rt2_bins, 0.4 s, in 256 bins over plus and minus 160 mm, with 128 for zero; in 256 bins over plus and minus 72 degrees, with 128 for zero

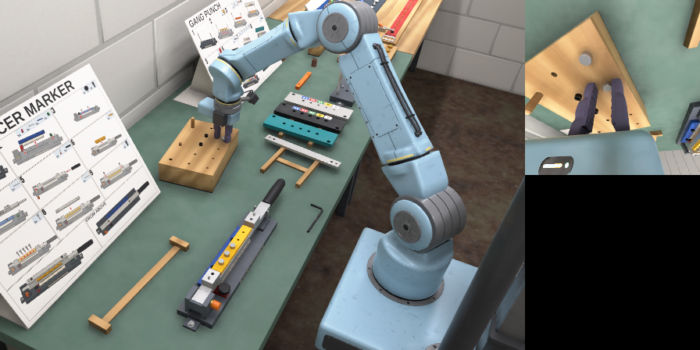R 593 -163 929, 0 0 -100, -100 9 0, 21. Base. Camera 85 862 1717, 28 -73 -62, -90 -42 9

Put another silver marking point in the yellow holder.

0 128 128 128 128 128 128 255 128 128 128
